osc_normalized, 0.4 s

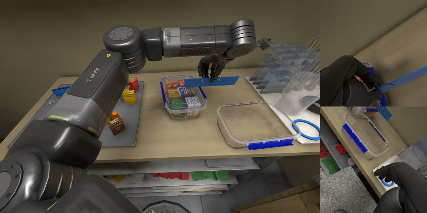R 459 -399 1021, 0 0 -100, 50 86 0, 96, tips 15 -12 123, 21 106 124, 4 106 125, -13 107 122, -28 104 102. L 607 135 1013, 0 0 -100, -75 -66 0, 3, tips 15 -38 125, 21 -51 124, 4 -62 125, -13 -57 122, -28 -65 109. Base. Head 34 43. Camera 97 44 1346, 56 41 -72, 55 -83 -4

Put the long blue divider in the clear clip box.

[0.002, 0.000, -0.002, 0.000, 0.000, 0.000, -1.00, 0.000, 0.000, 0.000, 0.000, 0.000, 0.000, 0.000, 0.000, 0.000, 0.000, 0.000, 0.000, 0.000, 0.000, 0.000, -0.160, -0.703, -0.016, 0.000, -0.001, -0.040, 1.00, 0.000, 0.000, 0.000, 0.000, 0.000, 0.000, 0.000, 0.000, 0.000, 0.000, 0.000, 0.000, 0.000, 0.000, 0.000, 0.000, 0.000, 0.000, 0.000, 0.000]
